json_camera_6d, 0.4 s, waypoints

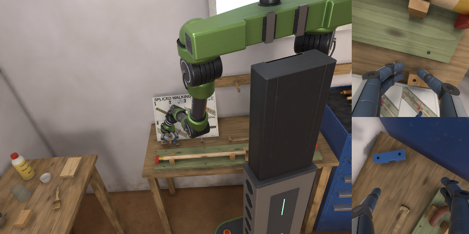R 781 -19 1582, 35 67 66, 53 44 -72, 124, tips 0 -71 146, 12 71 147, -12 70 147. L -33 159 1667, 15 79 59, -98 18 0, 26, tips 0 22 146, 12 -21 146, -12 -21 146. Base. Camera 1171, -15 -79 -60
{"right": {"position": [0.781, -0.019, 1.582], "rotation": [0.774, -0.600, 0.202, 0.530, 0.441, -0.724], "gripper": 0.124, "thumb": [0.000, -0.071, 0.146], "index": [0.012, 0.071, 0.147], "middle": [-0.012, 0.070, 0.147]}, "left": {"position": [-0.033, 0.159, 1.667], "rotation": [0.103, 0.585, -0.804, -0.984, 0.180, 0.004], "gripper": 0.026, "thumb": [0.000, 0.022, 0.146], "index": [0.012, -0.021, 0.146], "middle": [-0.012, -0.021, 0.146]}, "base": [0.000, 0.000, 0.000]}

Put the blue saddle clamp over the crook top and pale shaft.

{"right": {"position": [0.779, -0.018, 1.582], "rotation": [0.773, -0.602, 0.201, 0.531, 0.440, -0.725], "gripper": 0.124, "thumb": [0.000, -0.071, 0.146], "index": [0.012, 0.070, 0.147], "middle": [-0.012, 0.070, 0.147]}, "left": {"position": [-0.035, 0.161, 1.667], "rotation": [0.104, 0.585, -0.804, -0.983, 0.182, 0.006], "gripper": 0.025, "thumb": [0.000, 0.022, 0.146], "index": [0.012, -0.021, 0.146], "middle": [-0.012, -0.020, 0.146]}, "base": [0.030, -0.070, 0.056]}
